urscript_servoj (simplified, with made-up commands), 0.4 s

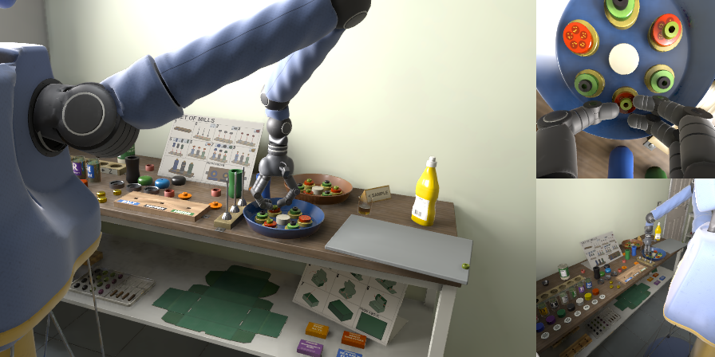R joints -24 123 0 121 -51 12 19, 552 -565 31, 0 1 -100, -40 91 1, 15, tips 0 -21 159, 15 20 160, -15 14 159. Torso joints 549. Base. Camera -792 -680 577, 94 10 -32, 12 -99 5
servoj([-0.4235, 2.1497, -0.0052, 2.1189, -0.8895, 0.2121, 0.3328])
rq_move(229)
set_thumb([0.000, -0.021, 0.159])
set_index([0.015, 0.020, 0.160])
set_middle([-0.015, 0.014, 0.159])
set_torso([0.549])
set_base([0.000, 0.000, 0.0000])

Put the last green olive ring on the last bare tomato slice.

servoj([-0.3750, 2.1587, -0.0173, 2.1229, -0.9101, 0.2446, 0.3199])
rq_move(225)
set_middle([-0.015, 0.019, 0.160])
set_base([0.000, 0.000, -0.0002])
